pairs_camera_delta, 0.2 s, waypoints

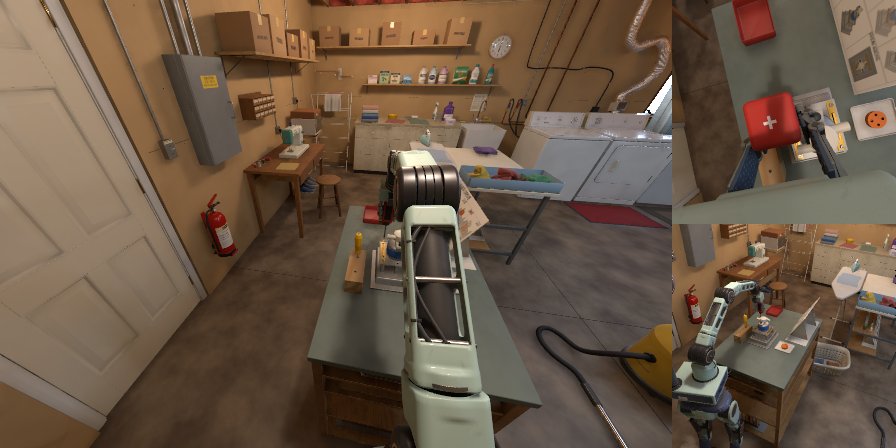R 210 -34 914, 6 55 83, 98 11 -14, 41. Base. Camera 741, 0 -83 -56

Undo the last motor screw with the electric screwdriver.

position x=+0 y=+1 z=+0 grip=-10 | base forward=+0 left=+0 turn_left=+0.0
